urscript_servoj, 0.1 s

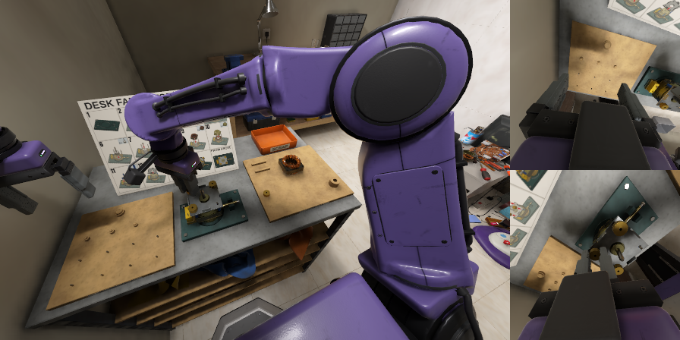R joints 149 -2 45 88 2 -82 116, 455 21 112, 0 -1 -100, -69 -73 0, 20. L joints 170 13 6 97 12 -88 34, 478 269 178, 0 0 -100, 0 -100 0, 94. Torso joints 610. Base. Head -23 46. Camera 124 -32 477, 64 -27 -72, -39 -92 0
servoj([2.6037, -0.0370, 0.7860, 1.5334, 0.0349, -1.4382, 2.0312]) # right
rq_move(200) # right
servoj([2.9594, 0.2242, 0.1098, 1.6905, 0.2050, -1.5444, 0.5912]) # left
rq_move(0) # left
set_torso([0.610])
set_base([0.000, 0.000, 0.0000])
set_head([-0.4010, 0.8014])

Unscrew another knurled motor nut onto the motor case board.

servoj([2.4777, 0.0687, 0.9333, 1.5270, -0.1363, -1.5248, 1.4996]) # right
rq_move(254) # right
servoj([2.9575, 0.2241, 0.1097, 1.6885, 0.2054, -1.5456, 0.5912]) # left
